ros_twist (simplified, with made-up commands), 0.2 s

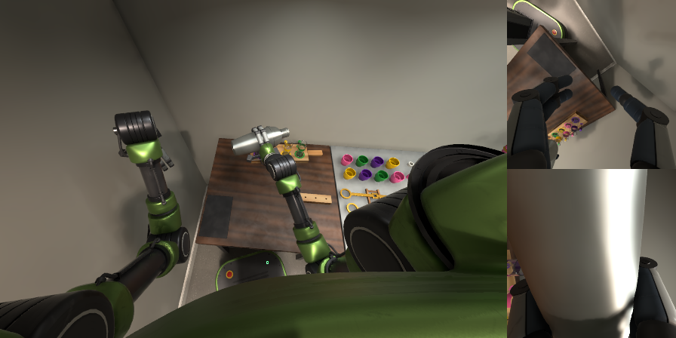R 591 -166 290, 99 10 0, 0 0 100, 35, tips 0 -36 143, 12 16 143, -12 17 143. L 536 199 322, 0 0 -100, 90 43 1, 56, tips 0 37 146, 12 -35 146, -12 -35 146. Base. Head -15 60. Camera 98 -19 885, 48 -13 -87, -27 -96 0

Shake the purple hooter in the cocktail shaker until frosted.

right_twist: {linear: {x: 0.026, y: -0.334, z: -0.004}, angular: {x: -0.01, y: 0.02, z: -0.63}}
right_gripper: {position: 0.020}
right_thumb: {thumb_x: 0.000, thumb_y: 0.000, thumb_z: 0.000}
right_index: {index_x: 0.000, index_y: 0.000, index_z: 0.000}
right_middle: {middle_x: 0.000, middle_y: 0.000, middle_z: 0.000}
left_twist: {linear: {x: 0.000, y: 0.012, z: -0.002}, angular: {x: -0.02, y: 0.00, z: 0.00}}
left_gripper: {position: 0.056}
left_thumb: {thumb_x: 0.000, thumb_y: 0.000, thumb_z: 0.000}
left_index: {index_x: 0.000, index_y: 0.000, index_z: 0.000}
left_middle: {middle_x: 0.000, middle_y: 0.000, middle_z: 0.000}
cmd_vel: {linear: {x: 0.000, y: 0.002}, angular: {z: 0.00}}
head: {pan: 0.00, tilt: 0.00}
